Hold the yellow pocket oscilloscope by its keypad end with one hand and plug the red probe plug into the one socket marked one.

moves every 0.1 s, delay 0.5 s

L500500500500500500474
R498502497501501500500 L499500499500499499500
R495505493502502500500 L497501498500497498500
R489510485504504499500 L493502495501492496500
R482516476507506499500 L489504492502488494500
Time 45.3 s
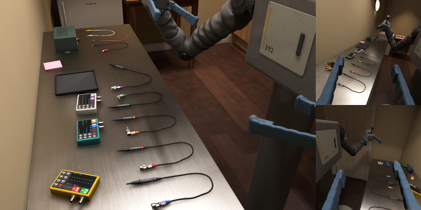C533 R514573480542517411414474455124e529631561 L554581368442518580581507558124e634636344

R477522469509508498500 L486505490502484493500
R473525464510509498500e488495494 L485506488502482492500
R471527462511510498500e486495490 L485506488502481491500
R470527461511511499500e484494488 L484506487502481491500
R470528460512511499500e483494486 L484506487502481490500
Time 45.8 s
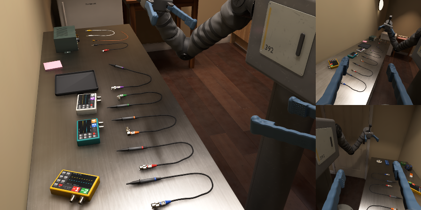C533 R510576475538520410412477458124e527630561 L551581367437520575577503564098e634636345

R470528461512511499500 L484506488502481490500
R470528461512512498500 L484506488502480491500
R470527461511512498500 L485507488503480491500e498497496
R470527461511511499500 L485506487503480491500e497495494
R470527461511511499500 L485506487502481491500e496492490
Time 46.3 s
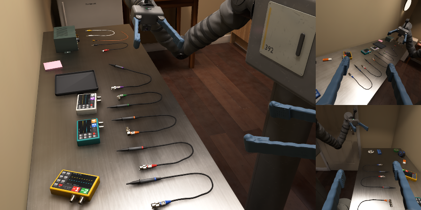C533 R498588458526535410407486467124e521627557 L544584361421528555555491583098e636637346

R470527461512511499500 L485506487502481491500
R470527461512511498500 L485507487502481491500
R470527461511511499500e482493465 L485506487502481491500
R470528461511511499500e484494463 L486506487502481491500
R471528461511511499500e485492461 L486506488502481491500
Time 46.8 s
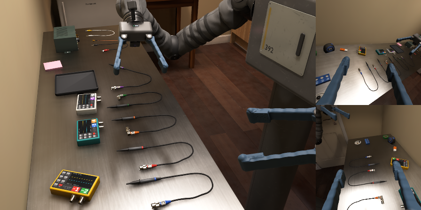C533 R485599442515549414402493480124e513624550 L538587356413538533528482594098e635635344

R471527461512511499500e485489460 L486506488502481491500
R471527461512511499500 L486506488502481491500e493461472
R471527461512512499500 L487506487502481491500e494454470
R471527461511512499500e485479461 L487507487502481490500e491450471
R471527461511511499500e484471463 L487506487503481491500e484452476
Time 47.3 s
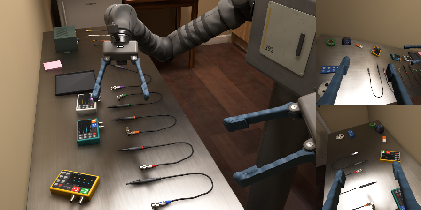C533 R472612425503563422400498494124e505621535 L531590351414550509496477597098e633628336

R472526463511510499500e484466465 L487506488503482491500e480454480
R474524466510510499500e488468462 L488506489502483492500e480453483
R478519472508509499500e493475465 L490505491502486493500e484456486
R484513480506507500500e497482473 L493503493501489495500e489466491
R491507488e498489484 L497502495501494497500e494479495
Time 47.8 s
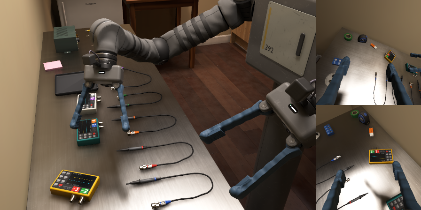C533 R457626405493577437401501513124e496611514 L524593344425564483461477589098e627606322

R496503494
R498501499500501500500
L500500500500500500500
R500500500
hold
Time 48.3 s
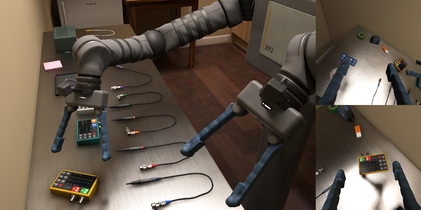C533 R449634394488585448403500524124e493600500 L520595340436571470441480578098e620588316

hold
R499503499
R497507500
R495514499500499500500
R493521499
R494526498500499500500
R496527498
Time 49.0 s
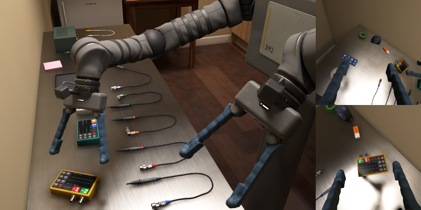C533 R448634394487585448403500524124e493600499 L520595340437571470440480577098e620588316

R497526498
R498525498
R499522497
R500518498
R500512498
